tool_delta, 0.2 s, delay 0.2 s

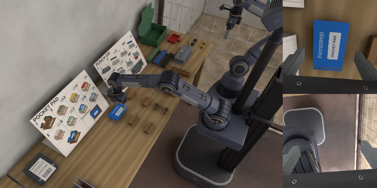R 560 843 1221, 0 100 0, 50 0 87, 110. L -144 1114 843, 0 100 0, 87 0 -50, 90. Base. Camera 1196, 0 77 64, 100 0 0

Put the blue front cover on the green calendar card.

R500500500500500500500 L501500528500500500500 B500500500
